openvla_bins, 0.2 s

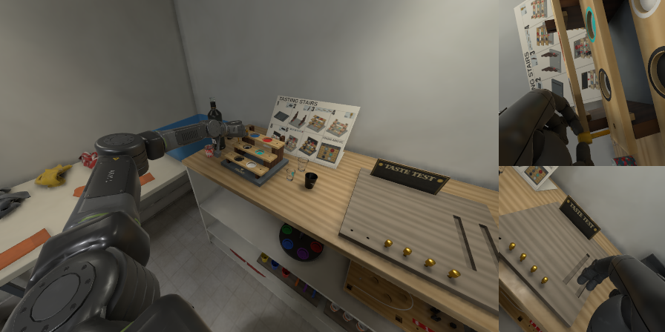R 480 191 188, 6 75 66, 37 -63 68, 72, tips 15 3 125, 24 90 126, 6 90 125, -10 40 66, -21 39 59. L -57 -158 844, -2 -9 100, -99 10 -2, 2, tips 18 -35 106, 19 -59 107, 7 -45 63, -11 -43 56, -22 -41 51. Base. Head 37 34. Camera 512, -3 -80 -59

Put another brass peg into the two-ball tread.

128 128 128 128 128 128 191 128 128 128 128 128 128 128 128 128 128 128 128 128 128 128 130 130 129 124 127 127 0 128 128 128 128 128 128 128 128 128 128 128 128 128 128 128 128 128 128 128 128
